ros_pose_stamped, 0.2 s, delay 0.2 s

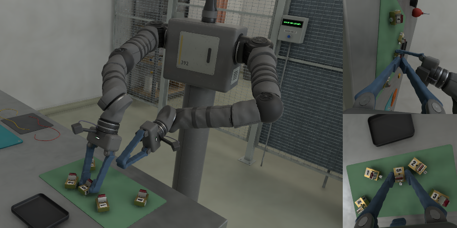R 766 -15 871, 36 -4 -93, -24 -97 -5, 29. L 667 25 912, 94 -13 -32, 32 -5 95, 0. Camera 1387 500 1418, -85 -39 -36, -45 89 11
right_pose: {position: {x: 0.7660, y: -0.0151, z: 0.8710}, orientation: {x: -0.975, y: 0.124, z: -0.187, w: 0.001}}
right_gripper: {position: 0.0293}
left_pose: {position: {x: 0.6666, y: 0.0252, z: 0.9116}, orientation: {x: 0.615, y: 0.533, z: 0.380, w: 0.439}}
left_gripper: {position: 0.0000}

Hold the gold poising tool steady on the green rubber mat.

right_pose: {position: {x: 0.7598, y: -0.0118, z: 0.8699}, orientation: {x: -0.975, y: 0.120, z: -0.185, w: 0.004}}
right_gripper: {position: 0.0194}
left_pose: {position: {x: 0.6646, y: 0.0250, z: 0.9100}, orientation: {x: 0.615, y: 0.533, z: 0.380, w: 0.439}}
